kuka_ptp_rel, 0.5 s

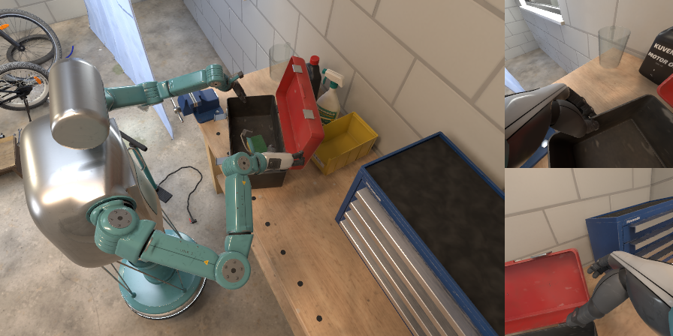R joints 68 43 -58 117 23 -78 126, 591 -147 1151, 57 58 -58, 72 -70 1, 85, tips 15 -3 125, 21 97 126, 4 96 126. L joints 52 29 -34 84 22 -89 107, 633 275 984, 38 -42 -82, -33 -89 31, 0, tips 15 -40 124, 21 -53 125, 4 -56 125. Torso joints 357. Camera 215 -677 2027, 24 49 -84, 90 -43 0

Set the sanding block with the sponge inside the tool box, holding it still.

R: PTP_REL {A1 -0.19, A2 0.50, A3 0.71, A4 -0.35, A5 0.06, A6 0.53, A7 0.24}
L: SET_thumb({thumb_x -0.2, thumb_y 2.0, thumb_z 1.0})
L: SET_index({index_x 0.3, index_y -1.7, index_z 0.8})
